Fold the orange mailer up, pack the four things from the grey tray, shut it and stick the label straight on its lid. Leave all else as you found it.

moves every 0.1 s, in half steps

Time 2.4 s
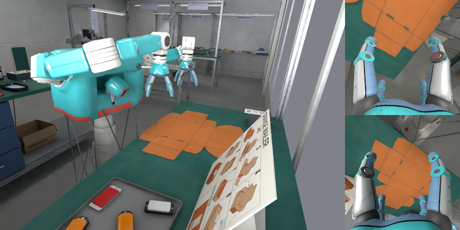C522 R489563473500600500560500580126t500427623i572500623m500572623r428500623e447520415 L525567543500600500441499419126t500573623i573500623m500427623r427500623e520532614

R499498502 L499498502
R499492502e504506502 L499492502
R497476501e505508503 L497476501e503488499
R497460501e505500503 L497460501e504480495
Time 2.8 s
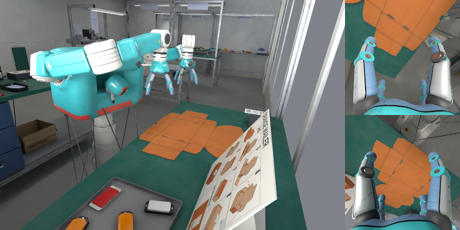C522 R489559473499600500560500580126t500427623i572500623m500572623r428500623e448521415 L525563543499600500441499419126t500573623i573500623m500427623r427500623e521530614

R497450501e505492507 L498452499e506474496
R499452502e505488507 L500452500e504468495
R500460500e504486506 L500458500e503468499
R500474500e503494504 L499474502e500476500
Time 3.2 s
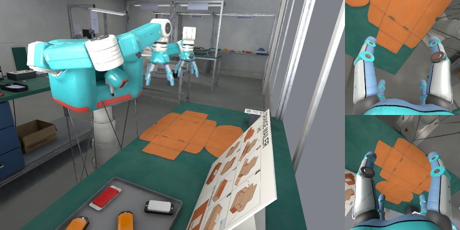C522 R489551473499600500560500580126t500427623i572500623m500572623r428500623e449518417 L525554543499600499441499419126t500573623i573500623m500427623r427500623e522523612

Re505508504 L499490502
hold
hold
hold
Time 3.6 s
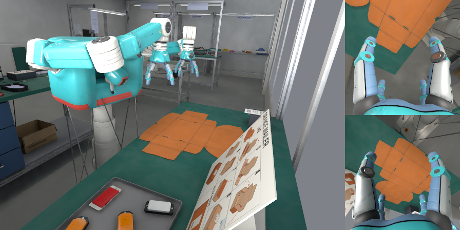C522 R489550473499600500560500580126t500427623i572500623m500572623r428500623e449519417 L525554543499600500441499419126t500573623i573500623m500427623r427500623e521522613

hold
hold
L496498498497500501500
L491498491496504505500
L485498484493506510500
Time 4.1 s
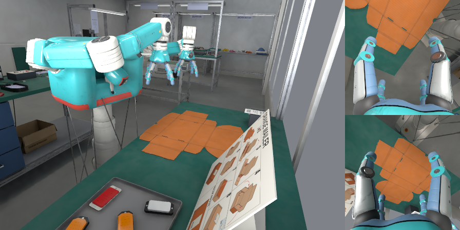C522 R489550473499600500560500580126t500427623i572500623m500572623r428500623e449519417 L524554542497600497440496420126t500573623i573500623m500427623r427500623e522522613

L481500475489508514500e504504497
L475498468482510518500e501500498
L467494462479512521500e504506497
L462490455474514525500e505506494
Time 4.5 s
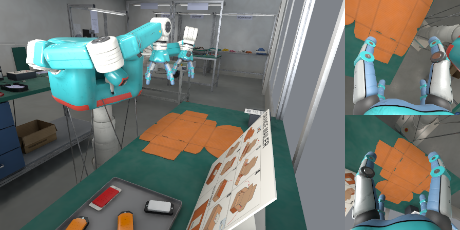C522 R489550473499600500560500580126t500427623i572500623m500572623r428500623e449519417 L519554535484598487436480426126t500573623i573500623m500427623r427500623e523523611

L460486450471514528500e506506492
L456478443467512533500e506506492
L452468439463512535500e508506488
L453456435459510538500
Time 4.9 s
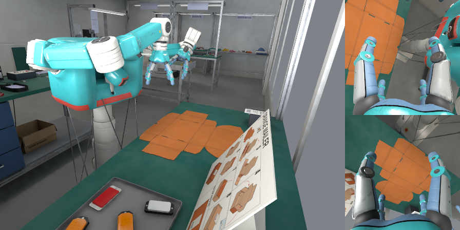C522 R489550473499600500560500580126t500427623i572500623m500572623r428500623e449519417 L507548520456582464439443444126t500573623i573500623m500427623r427500623e524525609

L458446431456506541500
L465436430452502544500
L476424429452496544500
L488416428452488546500e499456502
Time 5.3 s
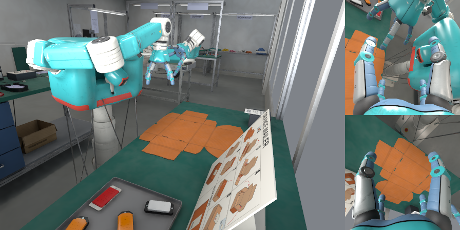C522 R489550473499600500560500580126t500427623i572500623m500572623r428500623e449519417 L501535506437552443460415467126t500573623i573500623m500427623r427500623e529536602

L506412427453482546500e496432513
L530410428456472545500e504480495
L550414429460466547500e511508481
L571424430466458548500e510510483
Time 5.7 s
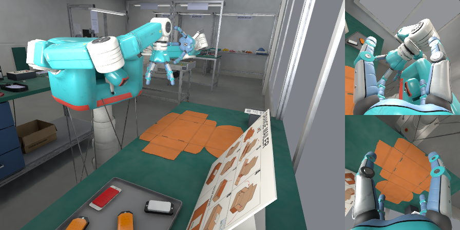C522 R490550473499600500560500580126t500427623i572500623m500572623r428500623e449519417 L509512487443501418501400498126t500573623i573500623m500427623r427500623e530529601

L587438433473454547500e512506475
L603456438484450548500e513510473
L614476444493446548500e511504477
L618498448503444550500e512504470
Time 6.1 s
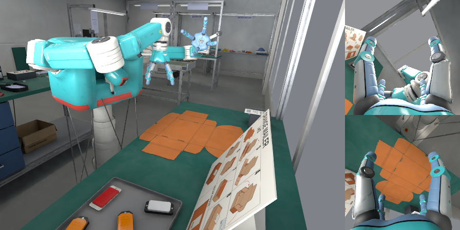C522 R489550473499600500560500580126t500427623i572500623m500572623r428500623e449519417 L530505474476479405530406513126t500573623i573500623m500427623r427500623e532530596

L613514454512446550500
L604532463518450551500e512502470
L592544471523454553500e512498466
L577554477529460556500e512498466
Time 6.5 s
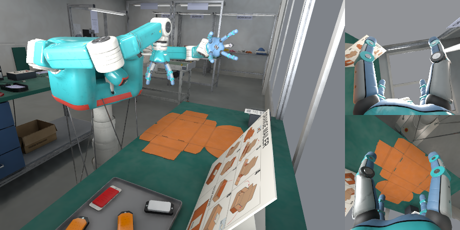C522 R489550473499600500560500580126t500427623i572500623m500572623r428500623e449519417 L557514465524495403561423519126t500573623i573500623m500427623r427500623e535530589

L559560484531464555500e511496468
L537566491534466554500e510492465
L521562499537470553500e509486462
L505564504538474551500e508488464
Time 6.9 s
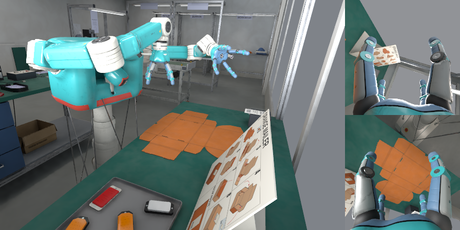C522 R489550473499600500560500580126t500427623i572500623m500572623r428500623e449519417 L565529464540533415583449520126t500573623i573500623m500427623r427500623e537528581

L489562510539476548500e507490466
L476558517541480544500e506484465
L465552523542484542500e505484467
L458544528542488538500e504486469
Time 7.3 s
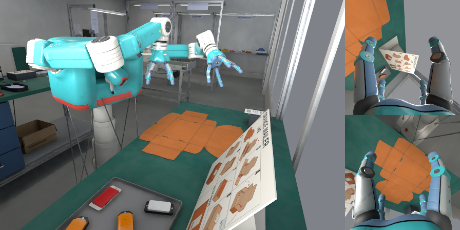C522 R489550473499600500560500580126t500427623i572500623m500572623r428500623e449519417 L559543468534569436594473521126t500573623i573500623m500427623r427500623e539525574

L453538533543490534500e504488469
L451526537541492531500
L449520538540496528500
L451512538538498523500
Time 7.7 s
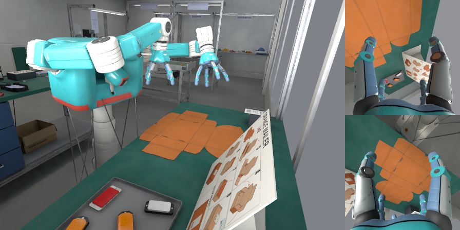C522 R489550473499600500560500580126t500427623i572500623m500572623r428500623e449519417 L548550477518591462597488519126t500573623i573500623m500427623r427500623e539522568

L455506538535500519500
L460502536533500518500
L463498535530502517500
L467492531525502512500e500496482
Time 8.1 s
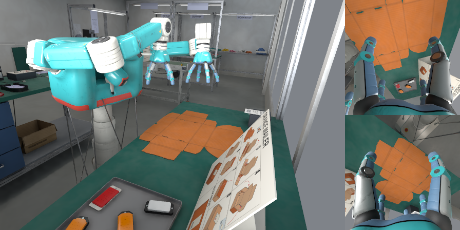C522 R489550473499600500560500580126t500427623i572500623m500572623r428500623e449519417 L540551484507598483598496517126t500573623i573500623m500427623r427500623e539519563

L474492527523502509500
L478492523519502507500
L482492518514502507500
L487492514511502505500
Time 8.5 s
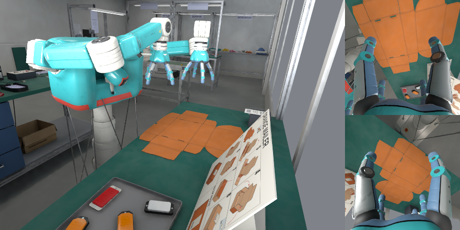C522 R489550473499600500560500580126t500427623i572500623m500572623r428500623e449519417 L534549490500600498599500516126t500573623i573500623m500427623r427500623e539518561

L492496507
L496496505
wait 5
L497496501
hold
hold
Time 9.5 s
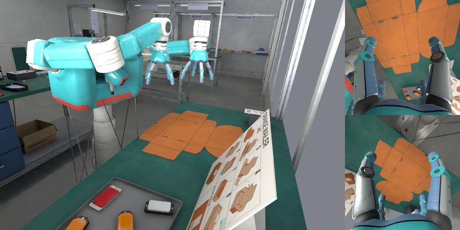C522 R489550473499600500560500580126t500427623i572500623m500572623r428500623e449519417 L534549490500600500599500515126t500573623i573500623m500427623r427500623e539517560

R486498456500486500500t500502500i498500500m500498500r502500500e474480457
R474496412500470500500t500511500i489500500m500489500r511500500e446460419
R467494393500466500500t500512500i488500500m500488500r512500500e428450410
R468496396500466500500t500510499i489500499m500489499r511500499e426454422
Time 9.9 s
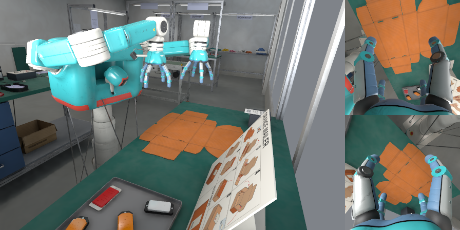C522 R485550457500600500545500589113t500437624i563500624m500563624r437500624e440512403 L533549490500600500599500515126t500573623i573500623m500427623r427500623e539517560

R470494401500466500500t500507499i490500499m500490499r510500499e429478430
R469496399500464500500t500506500i489500500m500489500r511500500e433504437
R470496397498464499500t500505500i488500500m500488500r512500500
R471496398498466499500t500506500i495500500m500495500r505500500
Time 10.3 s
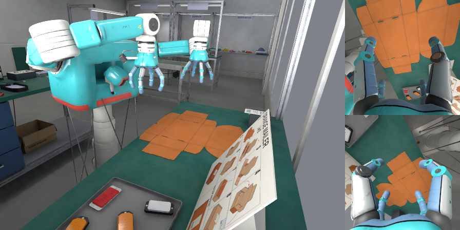C522 R479549434500600500520500598092t500445623i551500623m500551623r449500623e424510389 L534549490500600500599500515126t500573623i573500623m500427623r427500623e539517560

R471496399498466499500t500507500i495500500m500495500r505500500e431498458
R469496399500466500500t500508500i496500500m500496500r504500500e427490463
R470494397500464500500t500500501i493500500m500493500r507500500e431494469
R473496405497466501500t500509500i480500497m500480497r520500497
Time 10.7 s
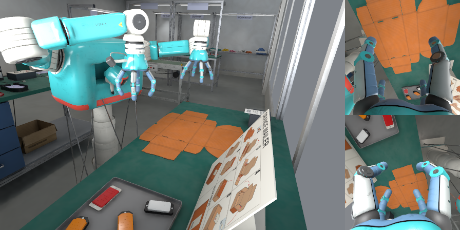C522 R472549411500600501494499600079t500452623i545500623m500545623r455500623e408510380 L534549490500600499599500515126t500573623i573500623m500427623r427500623e539517560

R483496443497480501500t500503500i499500500m500499500r501500500
R493496481t500500499i503500500m500503500r497500500 L499496502
Rt500499500i509500501m500509501r491500501
hold
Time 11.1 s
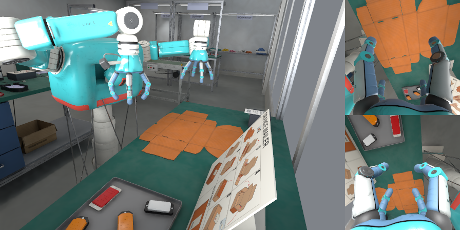C522 R470549403500600500485500599074t500454623i542500623m500542623r458500623e404511379 L534549490500600499599500515126t500573623i573500623m500427623r427500623e539517560

Ri503500500m500503500r497500500
hold
R500496504
R497494505
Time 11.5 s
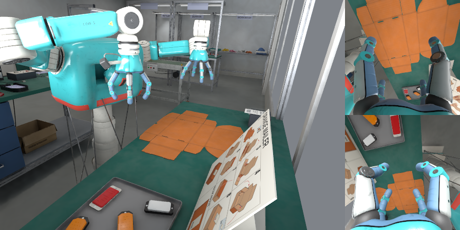C522 R470549404500600500485500599076t500455623i545500623m500545623r455500623e404510379 L534549490500600499599500515126t500573623i573500623m500427623r427500623e539517560

hold
hold
hold
B496500505
B485500518
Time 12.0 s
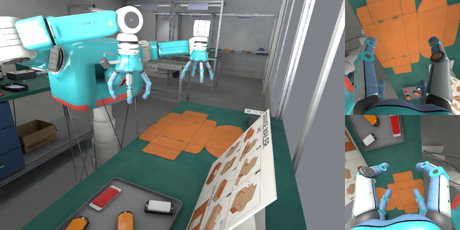C522 R470549404500600500485500599076t500455623i545500623m500545623r455500623e404510379 L534549491500600500599500516126t500573623i573500623m500427623r427500623e538517561

R497496505 B472499536
L491492509 B461499550
L495494506 B456501557
R500498500 L499498502 B458502559
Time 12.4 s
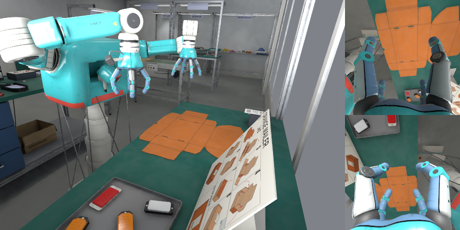C522 R467548420500600500474501597076t500455623i545500623m500545623r455500623e405510387 L521549513500600499596500526126t500573623i573500623m500427623r427500623e518517582

L503500499502500501500 B466503557
R503500499500498500500 B478504547
L502500496
R502500496502500501500
